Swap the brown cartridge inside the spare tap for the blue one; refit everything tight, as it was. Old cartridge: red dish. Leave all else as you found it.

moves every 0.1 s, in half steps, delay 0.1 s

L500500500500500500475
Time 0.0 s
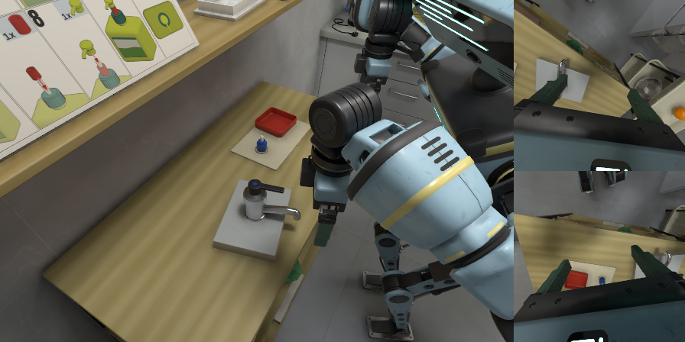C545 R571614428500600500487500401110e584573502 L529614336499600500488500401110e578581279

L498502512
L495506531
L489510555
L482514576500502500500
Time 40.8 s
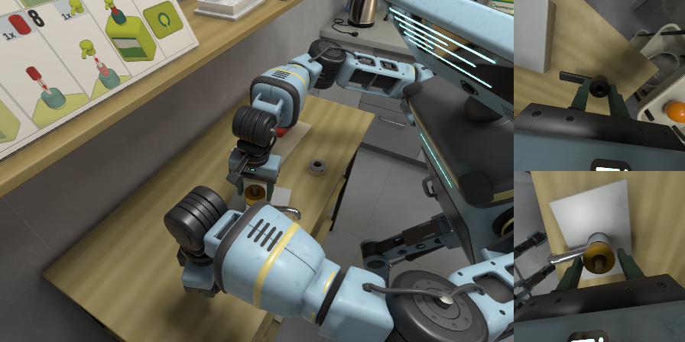C545 R499650376500600500407500536063e542593440 L479646317499600500488499401033e548593281

R500500500500610500500
R500500500500608500500
R502500500500606500500e503484495
R502500500500608500500
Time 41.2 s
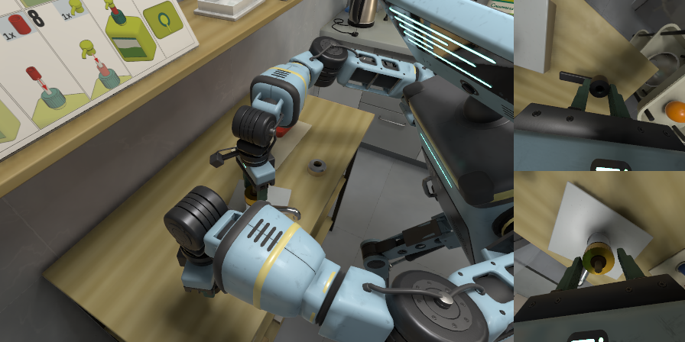C545 R499650376500600500463500593063e543591439 L479646317499600500488499401033e548593281

R500500500500608500500
R500500500500608500500
R500500500500608500500
R500500500500608500500e507480495
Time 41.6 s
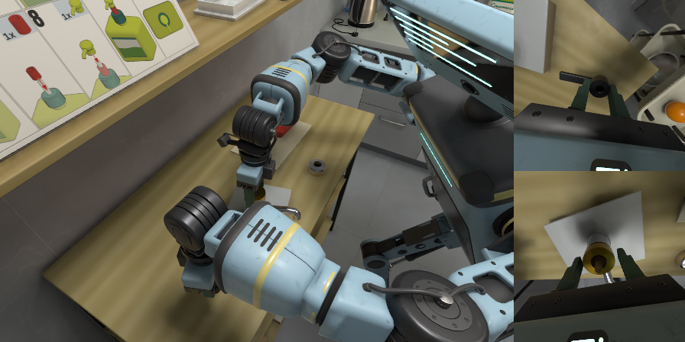C545 R499650376500600500542500591063e544588438 L479646317499600500488499401033e548593281

R500500500500608500500
R500500500500608500500
R498500500500608500500
R500500500500606500500
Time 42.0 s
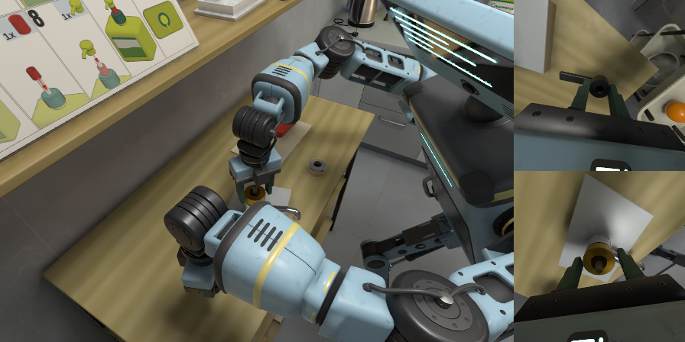C545 R499650376500600500595500531063e545584437 L479646317499600500488499401033e548593281

R500500500500572500500
R500500500500528500500
hold
R500500500500500500460
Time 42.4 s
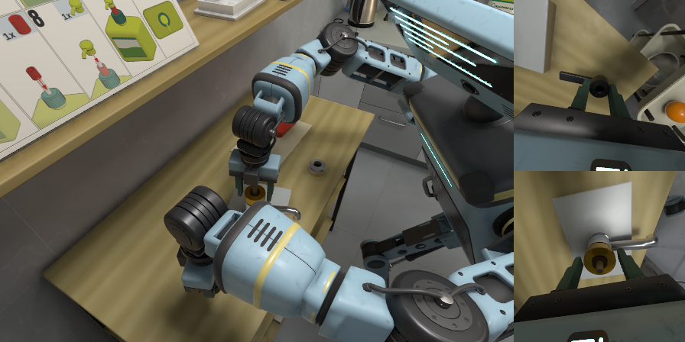C545 R499650376500600500598500479063e546582436 L479646317499600500488499401033e548593281

R500500500500498500460
R500500500500498500460
hold
hold
hold
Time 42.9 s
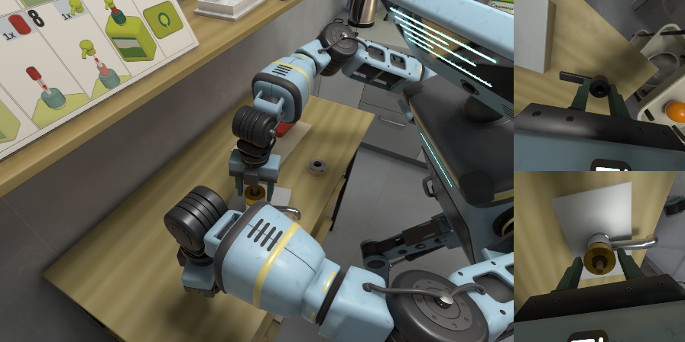C545 R499650376500600500598500480063e545582436 L479646317499600500488499401033e548593281

R500500500500500500460
R500500500500500500490
R500500500500498500490
R500500500500464500490
R500500500500420500500
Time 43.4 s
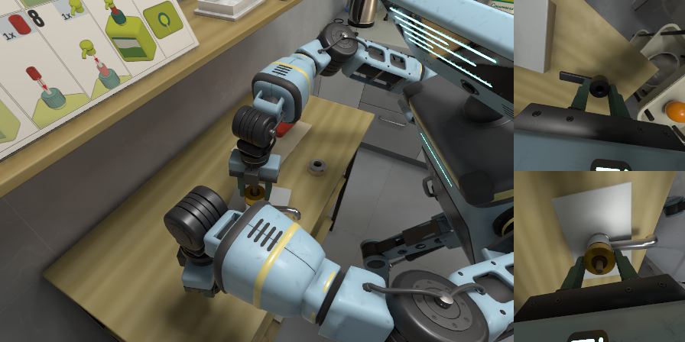C545 R499650376501600500598499480052e545582436 L479646317499600500488499401033e548593281

R500498500500398500500
R500498500500394500500
R500498500500392500500e497510505
R500498500500390500500
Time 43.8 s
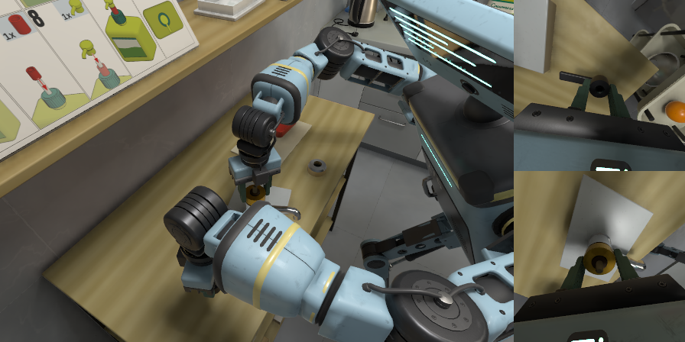C545 R499650376500600500588499547052e544586437 L479646317499600500488499401033e548593281

R500498500500392500500
R500498500500392500500
R500498500500392500500
R500496502500392500500
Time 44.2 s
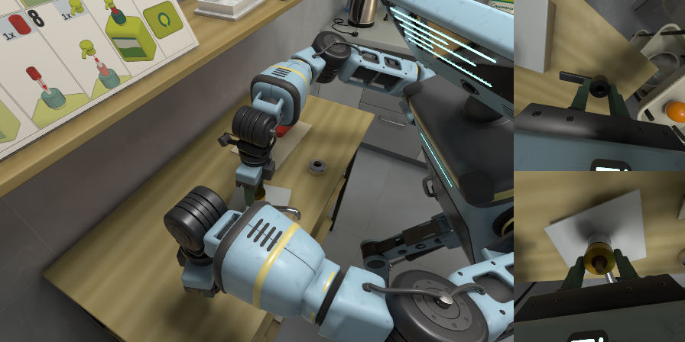C545 R499650376500600500526500597052e543589438 L479646317499600500488499401033e548593281

R500496502500392500500
R500496502500392500500
R500496502500392500500e498504498
R500496502500392500500
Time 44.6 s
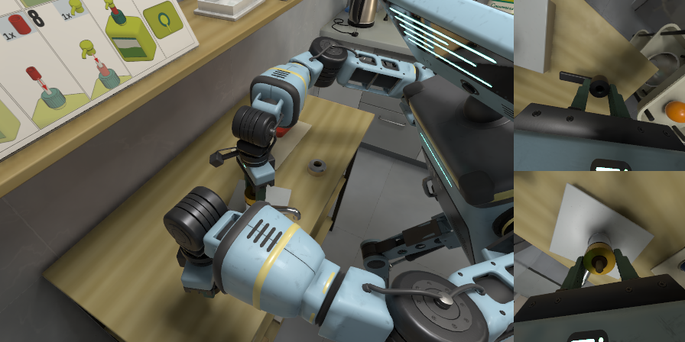C545 R499650376500600500448500585052e542592439 L479646317499600500488499401033e548593281

R500496502500390500500
R500496502500390500500
R500496502500392500500
R500496502500392500500
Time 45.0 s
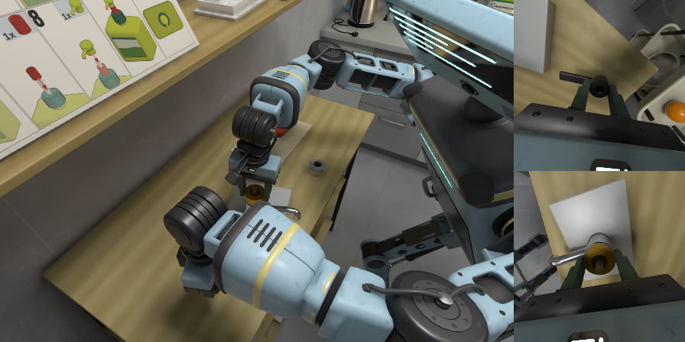C545 R499650376501600500402501519052e542594440 L479646317499600500488499401033e548593281

R500494502500392500500
R498494502500392500500
R498494502500392500500e500500500
R498494502500392500500
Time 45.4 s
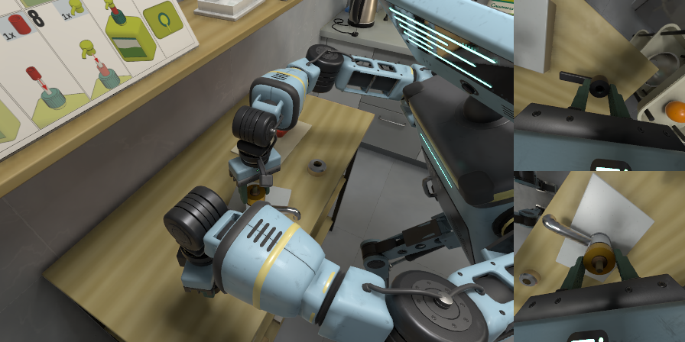C545 R499650376501600500419501442052e541597440 L479646317499600500488499401033e548593281

R498494502500392500500
R498494502500392500500
R498494502500392500500
R498494502500392500500
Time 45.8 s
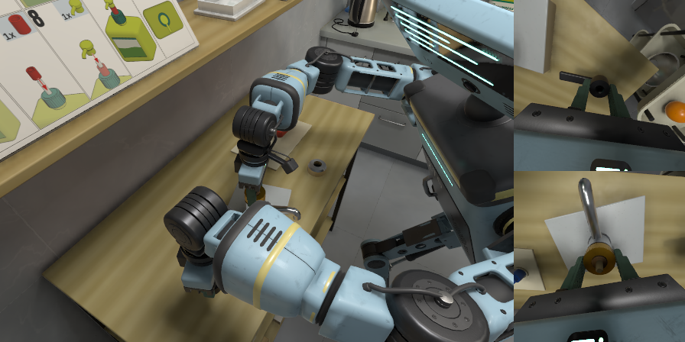C545 R499650376501600500487500401052e541598440 L479646317499600500488499401033e548593281

R498492500500392500500
R498492500500396500500
R500498500500428500500
R500502500500470500500
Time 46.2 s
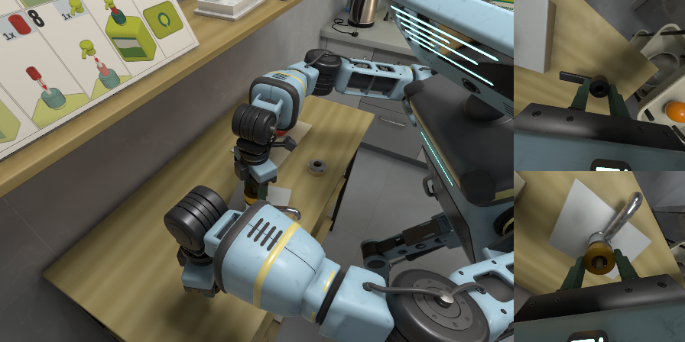C545 R499649376501600500555500416052e541599440 L479646317499600500488499401033e548593281

hold
hold
R500488500
R500474500500502500500
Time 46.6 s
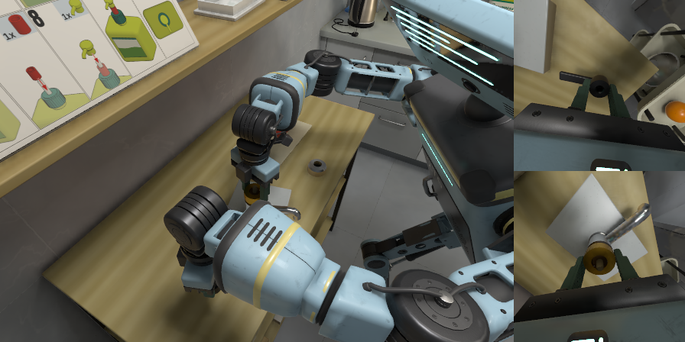C545 R499649376501600500572500431052e541599440 L479646317499600500488499401033e548593281

R500462500500508500500
R502456500500514500500
R503452504500520500500
R508456511500526500500e508468509
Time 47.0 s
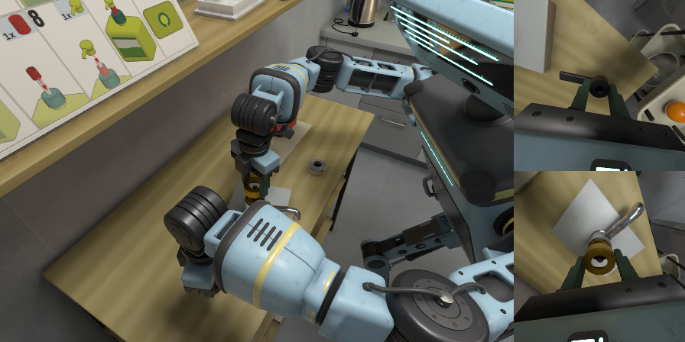C545 R499642376501600500568500427052e542596439 L479646317499600500488499401033e548593281

R520478533500532500500
R533504553500534500500
R540520566500534500500
R542530570500536498500
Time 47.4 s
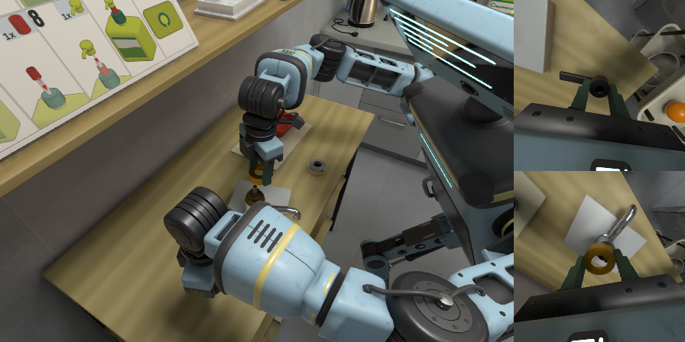C545 R503637383500600500550500413052e543592448 L479646317499600500488500401033e548593281

R544534570500536498500
R544536570500534500500
R542534570500534500500
R542534570500536498500
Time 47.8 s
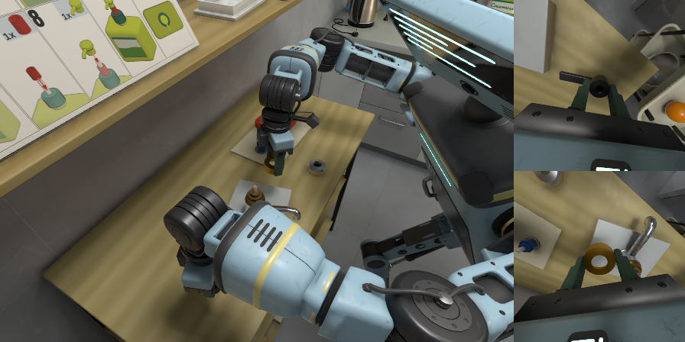C545 R513644398500600500525500403052e547595467 L479646317499600500488499401033e548593281

R542536566500536498500e532510568
R539542560500534500500
R531552554500530500500
R526566544502522498500
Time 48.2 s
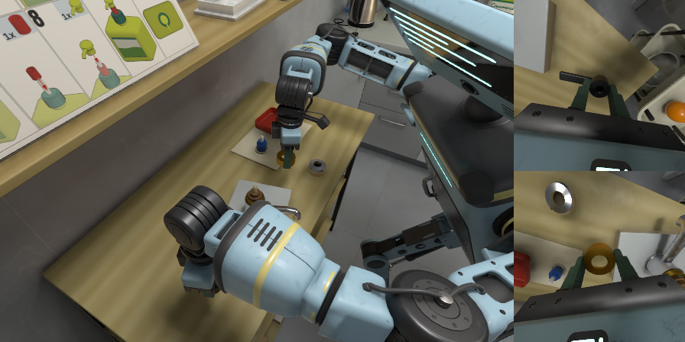C545 R522652412500600500498500400052e554598482 L479646317499600500488499401033e548593281

R517574528500512500500
R511576514500504500500
R505562507
R500544502e498518498
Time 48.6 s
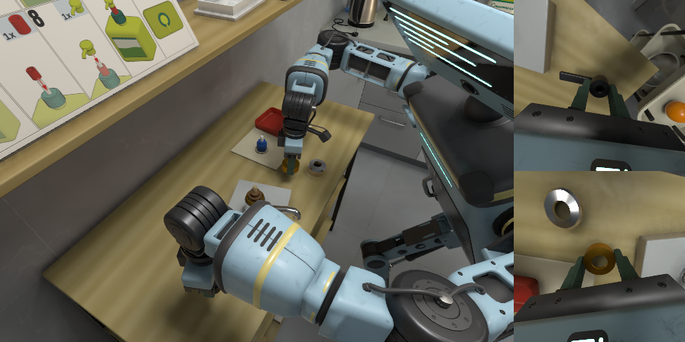C545 R526668419501600500488500401052e557606489 L479646317499600500488499401033e548593281

R498528500e497506496
R500516500
R500508500
hold
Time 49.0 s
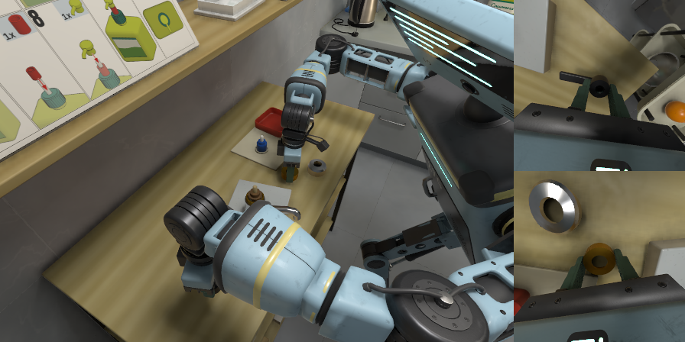C545 R527675420501600500488500401052e557609489 L479646317499600500488499401033e548593281

hold
R500502500500500500520
hold
hold
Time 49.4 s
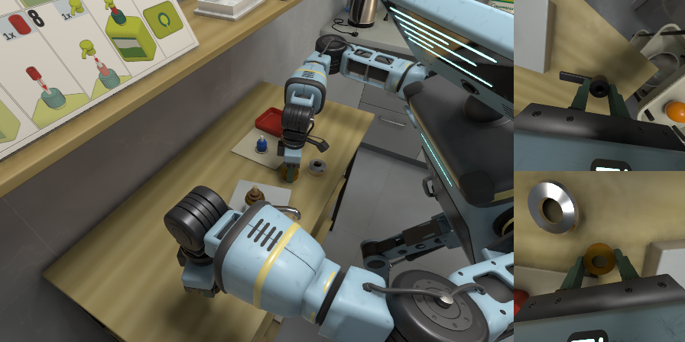C545 R527676420501600500488500401060e557609489 L479646317499600500488499401033e548593281

hold
R500490500
R500470500
R500444500
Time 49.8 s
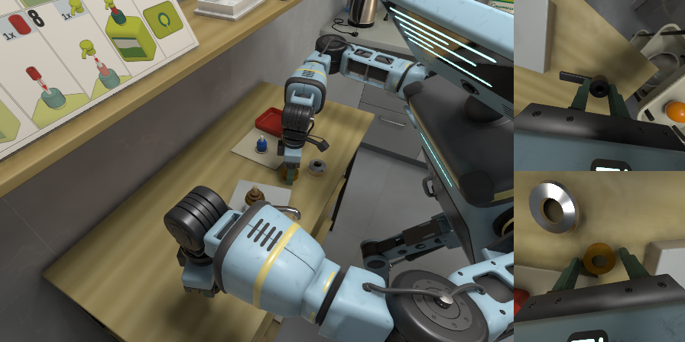C545 R527674420501600500488500401072e557609489 L479646317499600500488499401033e548593281

R500422500
R497408496
R494404491e500452490
R488406480500500500483e492450475
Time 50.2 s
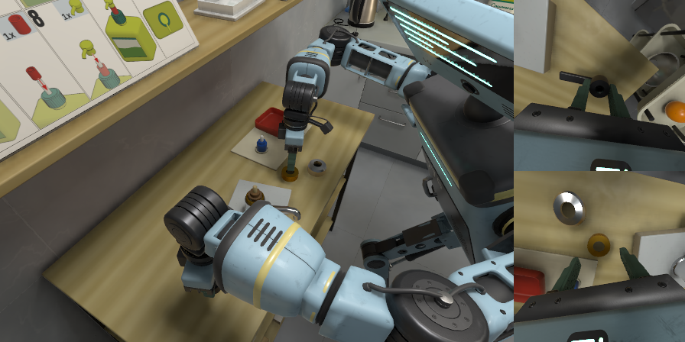C545 R526657419500600500488500401072e558602489 L479646317499600500488499401033e548593281

R480412463e483452460
R467428447
R458450432
R452470421
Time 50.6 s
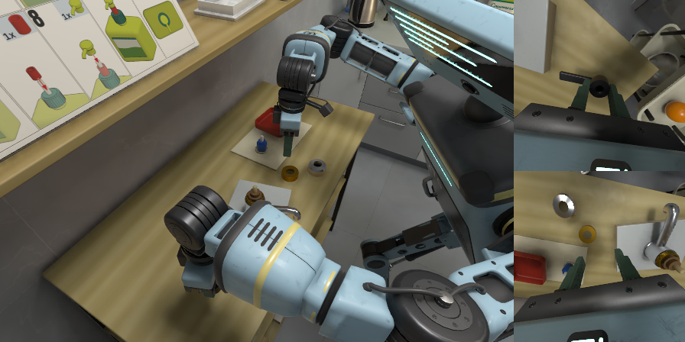C545 R520639410501600500488500401055e554592481 L479646317499600499488499401033e548593281

R447486416
R447498416
R447502416
R450504419
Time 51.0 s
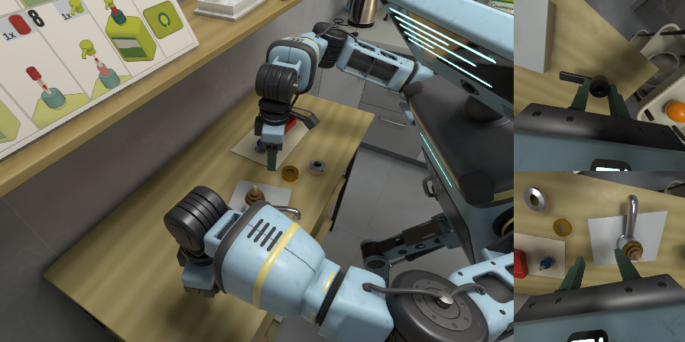C545 R509636392501600500488500401055e546590461 L479646317499600499488499401033e548593281

R458504430
R467504447
R476504464
R486502480
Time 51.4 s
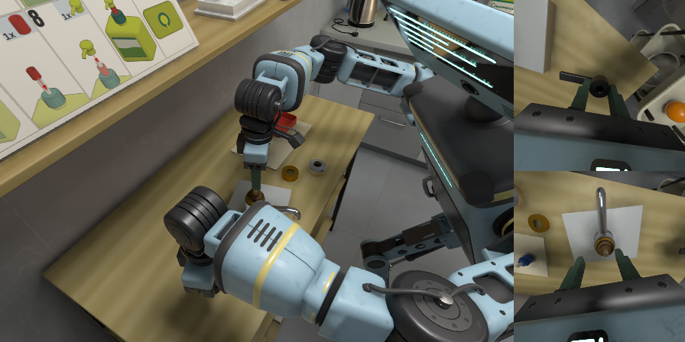C545 R500637378501600500488500401055e543591442 L479646317499600500488499401033e548593281

hold
R498500498
hold
hold
R500518500500500500490
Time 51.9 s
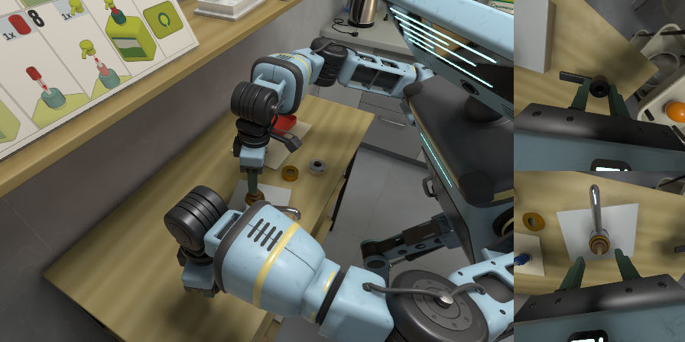C545 R499637376500600500488500401055e543591438 L479646317499600500488499401033e548593281

R500534500e496510503
R500536500
R500526500
R502516500
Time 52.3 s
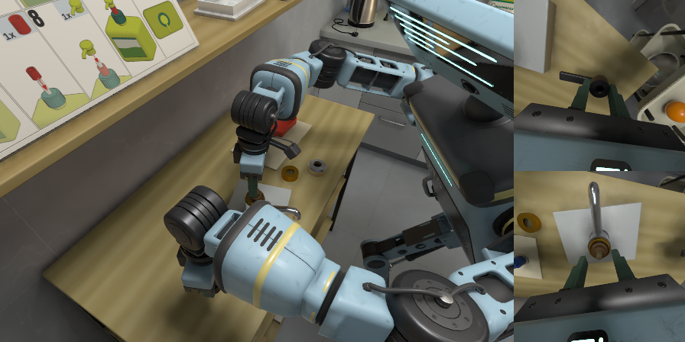C545 R499642376500600500488500401045e542593439 L479646317499600500488499401033e548593281

hold
hold
R498500502500500500460
R498500502500500500460
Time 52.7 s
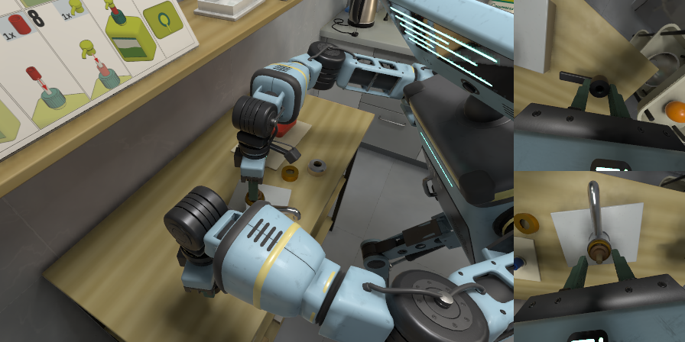C545 R499644376500600500488500401045e542594439 L479646317499600500488499401033e548593281

R500500500500500500460
R500500500500500500472
hold
R500500500
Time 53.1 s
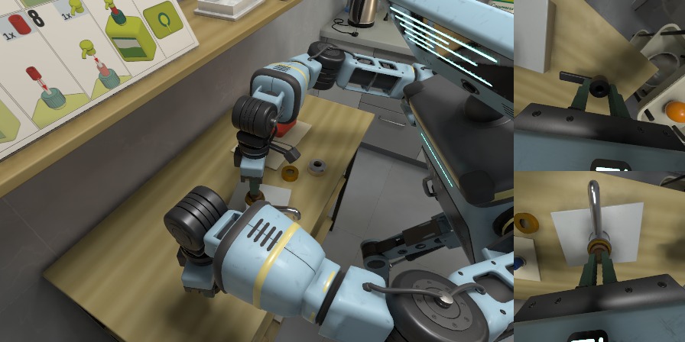C545 R499644376500600500488500401010e542594440 L479646317499600500488499401033e548593281

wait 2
R500486500
R500472500
R500458500
R503456504
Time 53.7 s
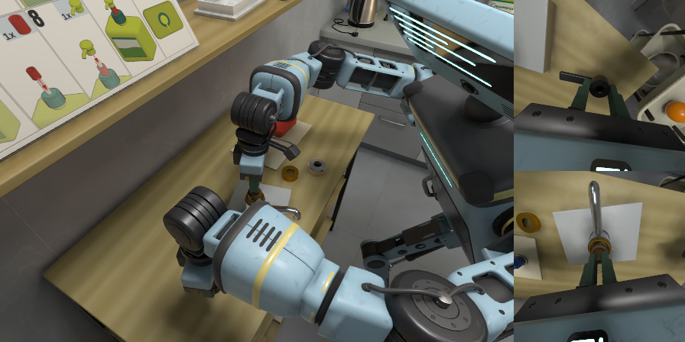C545 R499642376501600500488500401010e542593439 L479646317499600500488499401033e548593281

R506452523
R509464551
R511496579
R515520599
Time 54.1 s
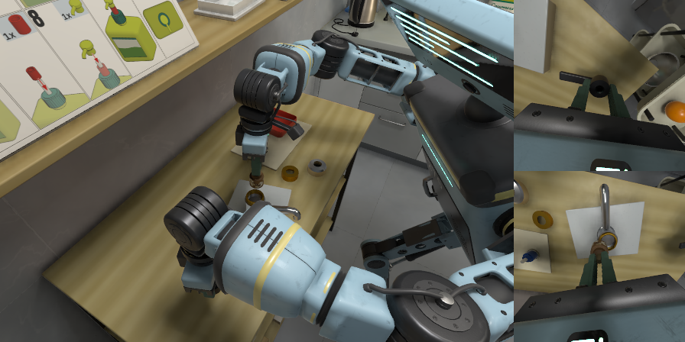C545 R500633384500600500488500401010e543589444 L479646317499600500488499401033e548593281

R516524607e520512604
R516522607e527508599
R518520606
R516516609
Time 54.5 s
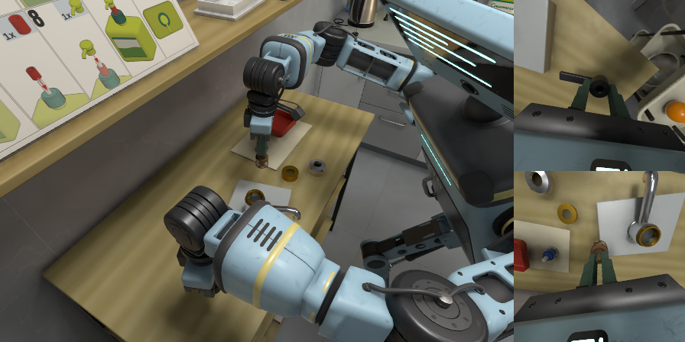C545 R504638407500600500488500401010e548591466 L479646317499600500488499401033e548593281

R516514609
R516512607
R516508607e551508575
R516506609
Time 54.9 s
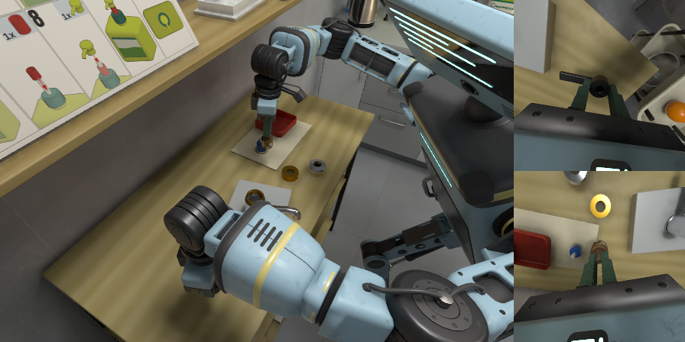C545 R508641430500600500488500401010e557595485 L479646317499600500488499401033e548593281

R518504608
R518504608
R516504607
R516504607e557512547
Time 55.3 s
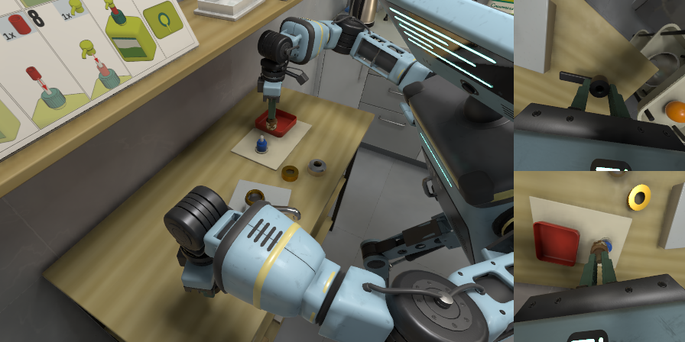C545 R512642454500600500488500401010e569598500 L479646317499600500488499401033e548593281

R516506607e558510543
R516510605e555514537
R513526587e545516529
R511542563
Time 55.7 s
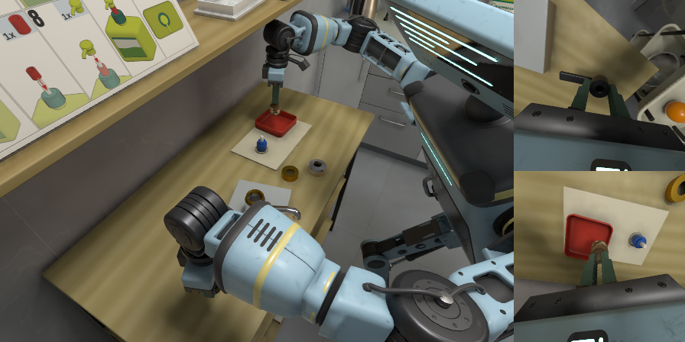C545 R516645477501600499488499401010e582601510 L479646317499600500488499401033e548593281

R506544535
R502534514
R498518500
R500506498
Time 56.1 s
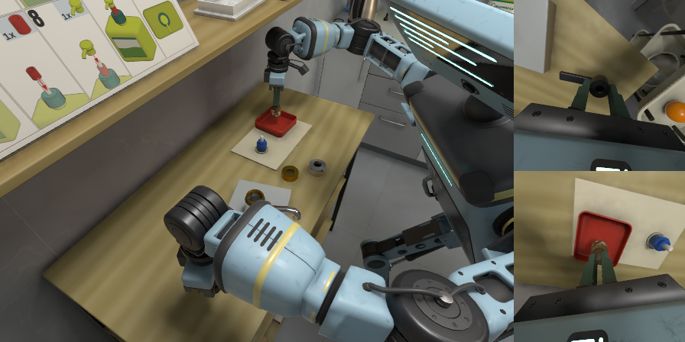C545 R517653484501600500488500401010e587604513 L479646317499600500488499401033e548593281

hold
hold
R500518500
R500536500
R500540500
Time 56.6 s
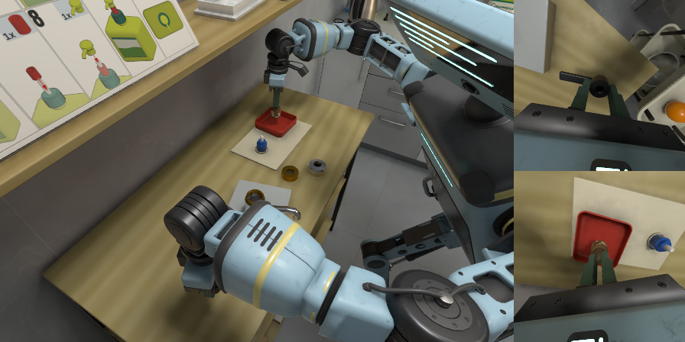C545 R517654483501600500488500401010e587605513 L479646317499600500488499401033e548593281

R500534500
R500524500
R500518500
hold
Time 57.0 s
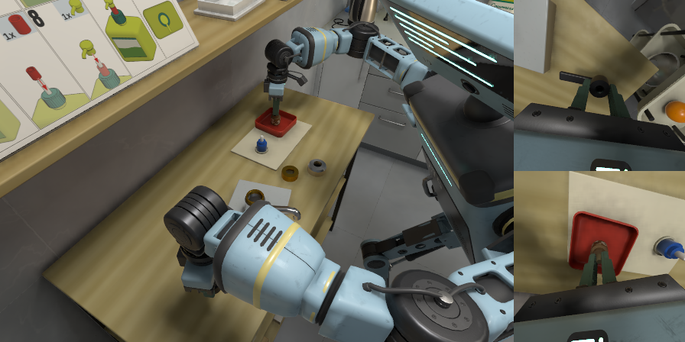C545 R517662483501600500488500401010e587607513 L479646317499600500488499401033e548593281

hold
hold
R500504500500500500525
hold
